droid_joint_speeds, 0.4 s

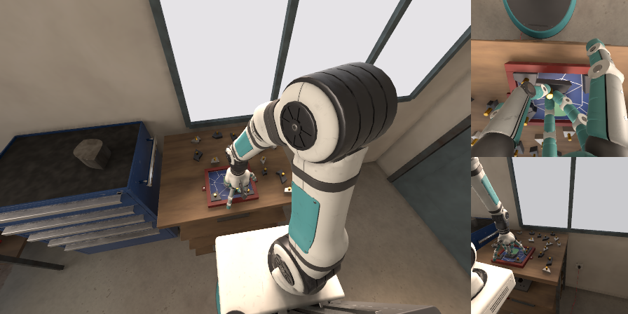R joints -18 12 138 0 30 -23, 392 107 85, 0 0 -100, 76 64 0, 6, tips 0 -11 146, 91 -29 145, 7 9 147, -6 9 146, -89 -29 145. Torso joints 725. Base. Camera 15 176 804, 61 -10 -79, -16 -99 0

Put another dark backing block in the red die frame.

[-0.01, 0.05, 0.01, -0.02, -0.07, 0.01, 1.00, 0.000, 0.000, 0.000, 0.000, 0.000, 0.000, 0.000, 0.000, 0.000, 0.000, 0.000, 0.000, 0.000, 0.000, 0.000, 0.000, 0.000, 0.000, 0.000]
